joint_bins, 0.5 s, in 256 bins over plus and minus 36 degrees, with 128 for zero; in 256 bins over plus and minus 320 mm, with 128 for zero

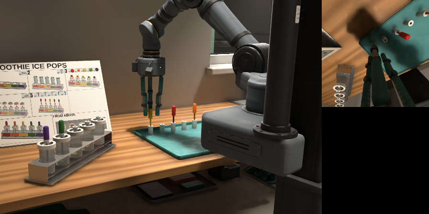R joints 35 -42 41 88 -16 61 -8, 599 -43 96, -1 0 -100, -4 -100 0, 34. Torso joints 699. Base. Camera -497 865 445, 73 -64 -23, -65 -76 2

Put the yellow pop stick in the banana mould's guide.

129 127 130 130 131 123 128 17 128 128 128 128
